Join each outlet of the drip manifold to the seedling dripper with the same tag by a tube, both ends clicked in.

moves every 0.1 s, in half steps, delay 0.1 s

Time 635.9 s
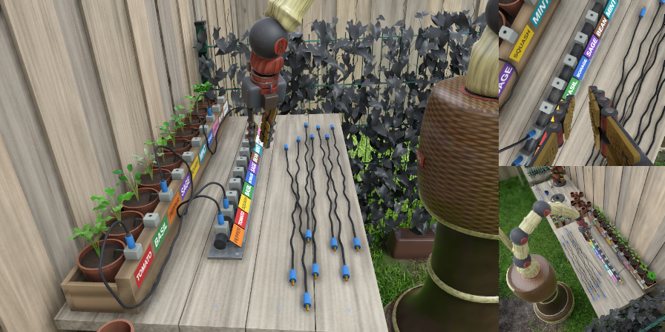C527 R497598480489595530594500533022e577459477

R523528363484514495500
R523528363484516495500
R523526363482516497500
R523526363482514497500
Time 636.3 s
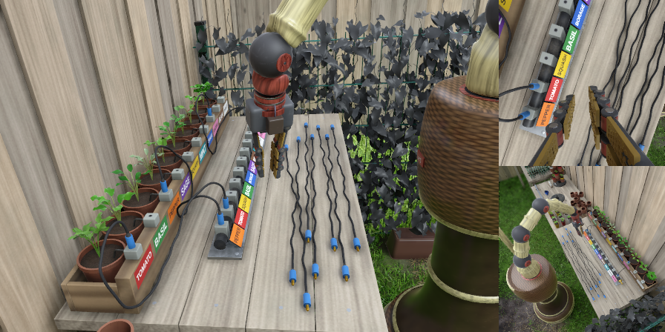C527 R502605451495598521597500523022e575464465

R523526365482514497500
R525528365482514497500
R523528369482514499500
R524530377482516499500
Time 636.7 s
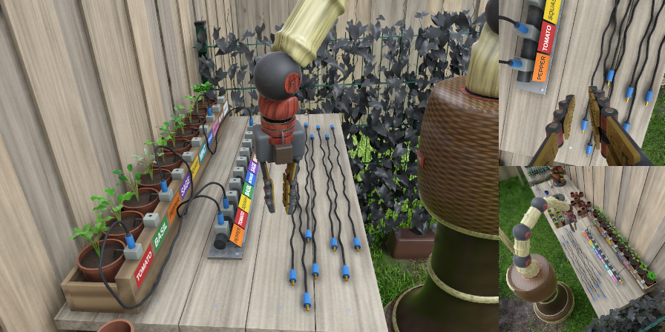C527 R506611423499599511599500513022e575470453

R524532387482516499500
R525534395482514499500
R525536403484514499500
R524536413484514501500
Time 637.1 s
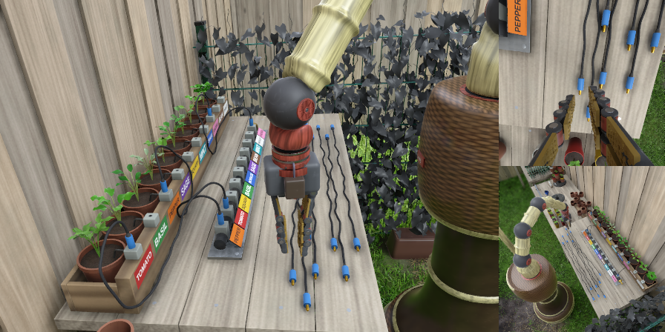C527 R511619400500600501600500502022e575477443

R519534431486510501500
R515528451490508501500
R508518472
R505508486496502500500
